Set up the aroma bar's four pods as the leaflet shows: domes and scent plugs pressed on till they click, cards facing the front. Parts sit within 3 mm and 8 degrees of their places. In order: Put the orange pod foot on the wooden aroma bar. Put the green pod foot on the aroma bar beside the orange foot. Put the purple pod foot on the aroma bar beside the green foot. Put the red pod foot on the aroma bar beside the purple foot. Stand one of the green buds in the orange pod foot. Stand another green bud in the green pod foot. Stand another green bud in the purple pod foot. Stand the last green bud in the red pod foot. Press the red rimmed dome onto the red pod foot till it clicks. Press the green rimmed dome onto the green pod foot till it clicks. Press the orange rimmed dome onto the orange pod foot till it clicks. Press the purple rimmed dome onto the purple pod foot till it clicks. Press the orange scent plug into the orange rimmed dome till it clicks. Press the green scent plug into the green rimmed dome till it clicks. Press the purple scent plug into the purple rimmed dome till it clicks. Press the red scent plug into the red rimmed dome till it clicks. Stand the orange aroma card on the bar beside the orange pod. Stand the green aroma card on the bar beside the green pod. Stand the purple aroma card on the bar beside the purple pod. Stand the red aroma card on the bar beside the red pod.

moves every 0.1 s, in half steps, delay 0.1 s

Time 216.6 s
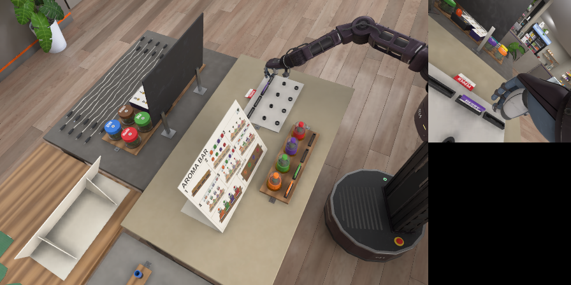C557 R544779521489599508418486555008t512530603i523552607m505549605r492534552l483533547e632714514

R487526490499488502500i499502499l500500502
R496514494t501499500i498500499r500500502
R500506496502498501500i498500500
Rt501501501m501499500r500499501l500500501
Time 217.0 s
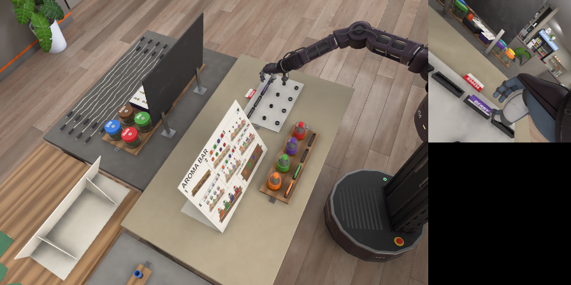C557 R541784519488599507414486549021t512523603i521556606m505556606r492535555l482532549e630718511

Ri500499500
Rt501501501i499498499
hold
hold
R503510499498500499500t500499500i500502500m500502500
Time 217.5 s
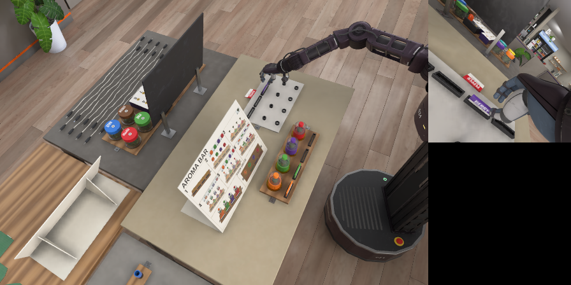C557 R541784519488599507414486548018t513524605i520554605m505555606r492534555l482532550e630719511

R503522499
R503526499
R503522499
R504514497
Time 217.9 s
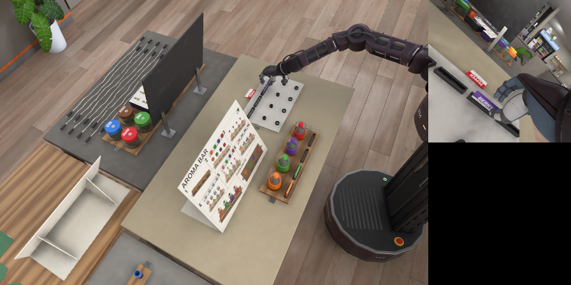C557 R542789520488599507413487548021t512523605i520556605m505557606r492534555l482532550e629721511

hold
hold
Rt500505500i500495500m500494500
hold
Rt500505500i500495500m500494499
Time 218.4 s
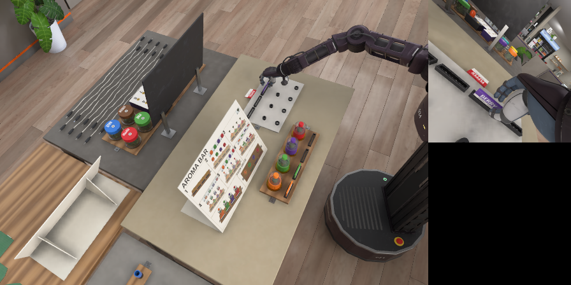C557 R542790519488599507413487548020t512523605i520555605m506556606r492534555l482532550e629722510

Rt500505500i500495500m500494499
Rt500505500i500495500m500494500
Rt500505500i500494500m500495500
Rt500505500i500494500m500495500
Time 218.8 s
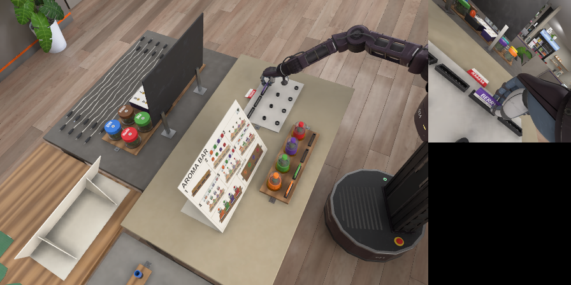C557 R542790519488599507413487548006t513530605i520549606m506547605r492534555l482532550e629722510

Rt500502499m500498499
Rt501508497i499497498m499496498
Rt502516494i498495497m499494496r500500498l500500498
Rt502520492i498493496m499492496l501500498
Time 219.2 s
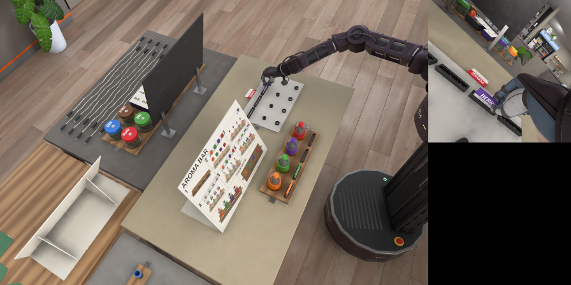C557 R542790520488599507413487548002t513530605i520545606m506545606r492534555l482532550e629722510

Rr500500497
Ri498491497m499491496l501501498
Rt502517493m499491495r500500498l500500498
Ri498491496r500500498l500500498
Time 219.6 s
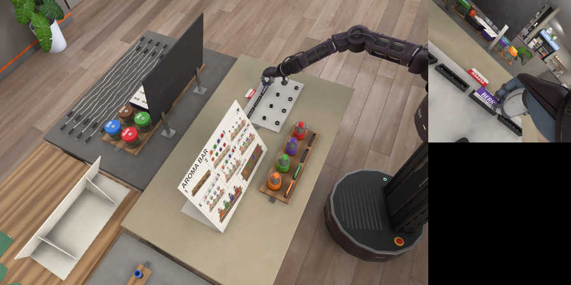C557 R542790519488599507413487548000t513533604i520546605m505545606r492534552l483533547e629722510

hold
R502484496r500500498l500500498
R504458491
R513440468499500502500r500500498l500501498e514456518
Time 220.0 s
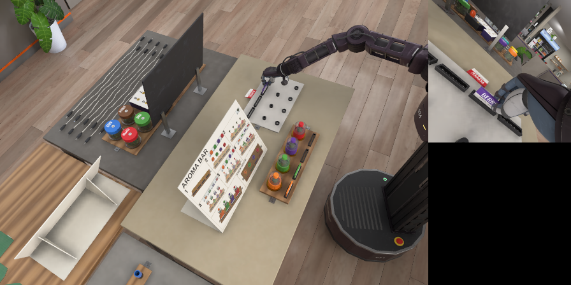C557 R542789519488599507413487548000t512533604i520545605m504545605r492533550l483533545e629722510

R525440432
R533450407497500501500
R537462394r499501499l500501499
R539470390497500501500
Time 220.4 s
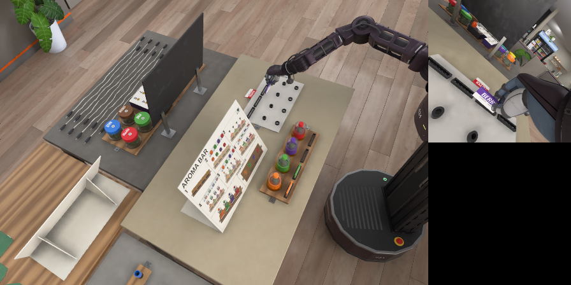C557 R546778508487599506414486548000t512533604i520545605m504545605r492533549l482534543e633713514

R539472390497500501500e493480492
R539474388e485480484
R539474388498500499500t501517493r500501499l500501500e478480476
R539474388497500501500e472484469
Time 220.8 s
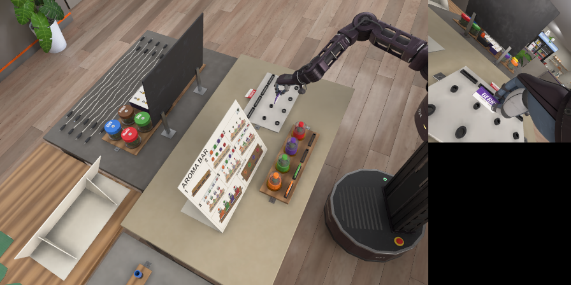C557 R554772486486599504414486549000t512533604i520545605m504545605r491534548l482534543e631709513

R539472390496500500500e470468461
R539472388e462450445
R539472388498500499500e459436428
R538472387497500501500e461426413
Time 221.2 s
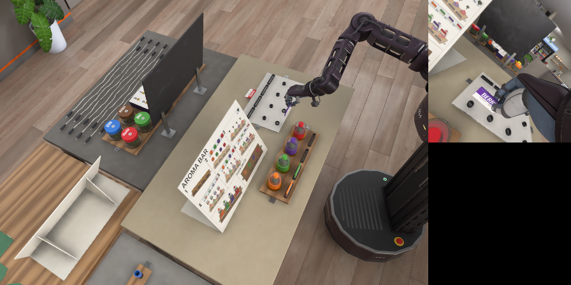C557 R562767464485599502414486549000t512533604i520545605m504545605r491535547l482535543e625703505

R539472390e469420401
R539472390e477420394
R540474391498500499500e487424383
R539490394497500501500e488448388
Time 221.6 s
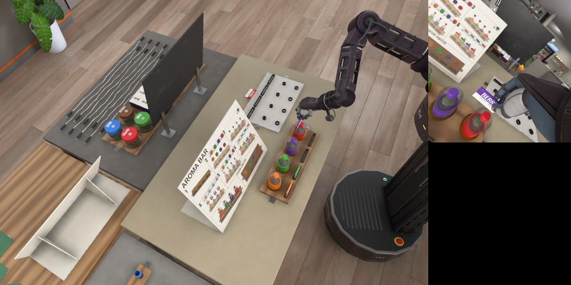C557 R570761442485599501414486549000t512533604i520545605m504545605r491535547l482535543e619687485

R534520403e482492403
R526554426e472530427
R514580456498500499500e469556448
R503582484e473560472
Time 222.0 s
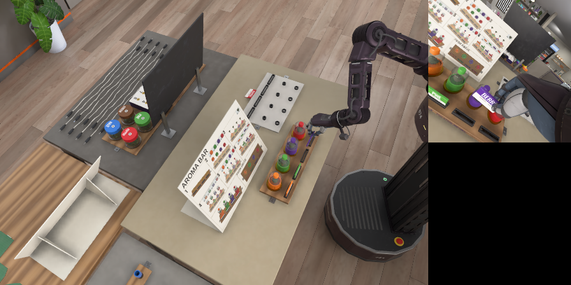C557 R577765423484599500414486549000t512533604i520545605m504545605r491535547l482535543e615684464

R496574500e479560492
R490558506e485552504
R490548506e488546506
R493532506
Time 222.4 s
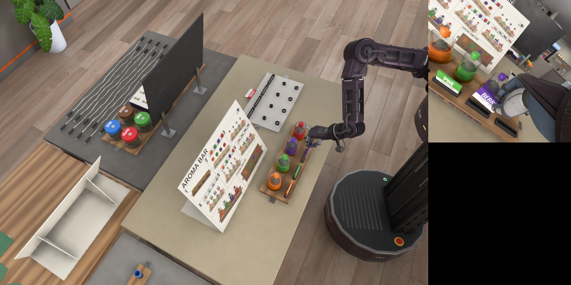C557 R577780421485599499414487549000t512533604i520545605m504545605r491535547l482535543e611696461

R497516501
R500504500
hold
hold
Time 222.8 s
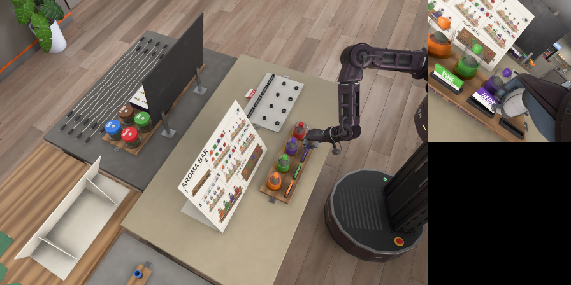C557 R575785422484599499414487549000t512533604i520545605m504545605r491535547l482535543e610700461

hold
R500500500498496495500
R498500499496494489500
R500500500495494491500
R500502500
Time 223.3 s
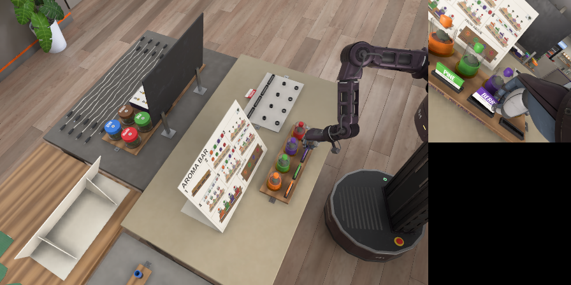C557 R575785422489599497412492547000t512533604i520545605m504545605r491535547l482535543e610700463

R503506499
R501510498
R503508499
R504504502503500499500
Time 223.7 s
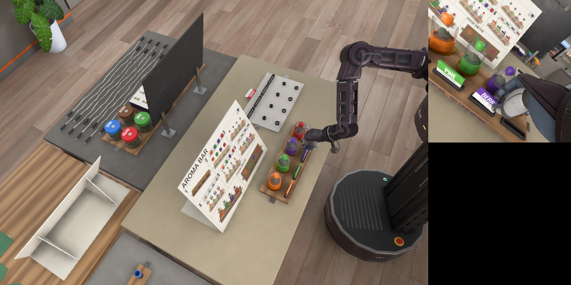C557 R575787423490599496412493547000t512533604i520545605m504545605r491535547l482535543e610701464

R503502499509500495500
R499502493515500492500
R499506493512500493500
R500510496
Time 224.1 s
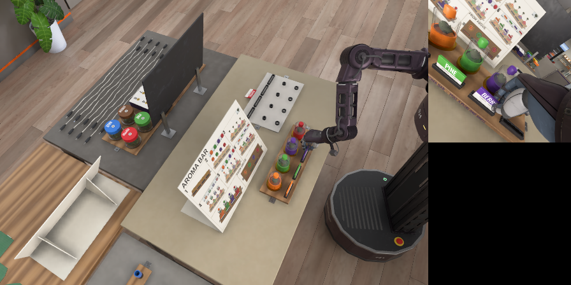C557 R575788422494600503412493546000t512533604i520545605m504545605r491535547l482535543e610701461

hold
R501502498
hold
hold
hold
